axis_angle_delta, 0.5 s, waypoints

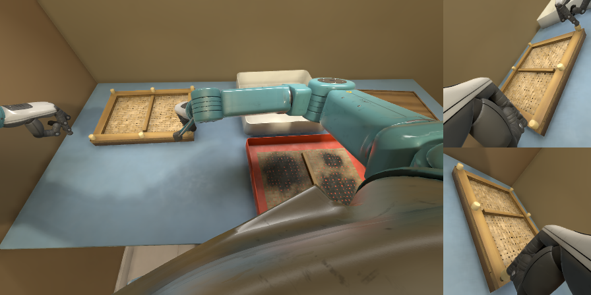R 516 -84 70, 9 2 -100, 98 18 9, 0, tips 21 44 80, 18 47 124, 6 43 75. L 619 255 118, 5 -7 -100, -64 76 -8, 0, tips 21 -44 80, 17 -46 124, 6 -44 75. Base. Head -26 57. Camera 136 -30 513, 49 -24 -84, -44 -90 0

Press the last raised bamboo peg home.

right position: -0.1 -0.3 -1.3; rotation: 0.04 0.96 -0.26 0.4; thumb: 0.0 0.0 0.0; index: 0.0 0.0 0.1; middle: 0.0 0.0 0.1
left position: 0.0 0.0 0.0; rotation: 0.11 -0.93 0.35 0.7; thumb: 0.0 0.0 0.0; index: -0.1 -0.1 0.1; middle: 0.0 0.0 0.0
base: 0.0 0.0 0.0
